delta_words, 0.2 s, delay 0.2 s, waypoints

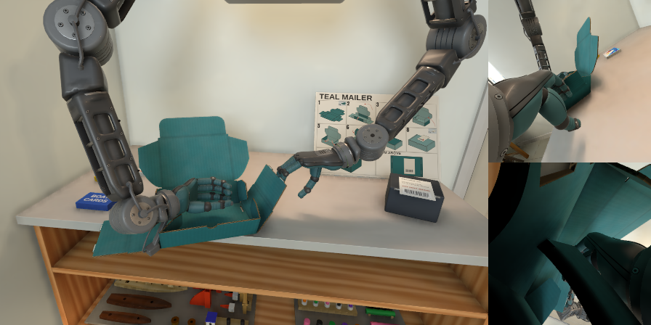R -37 330 598, 98 12 17, -17 -1 98, 15, tips 15 32 124, 21 62 126, 4 62 125, -13 63 122. L 127 318 644, -46 89 -4, 88 46 9, 53, tips 15 -12 125, 21 -81 125, 4 -81 125, -12 -81 121. Base. Camera 387, 1 36 93, 100 -2 0

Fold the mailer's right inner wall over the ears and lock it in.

R up 12 tipright 1 open 43t500472500i500527500m500526501r500525500 L right 9 up 12 away 3 open 37t500519500i500482501m500478500r500479500 B500500500
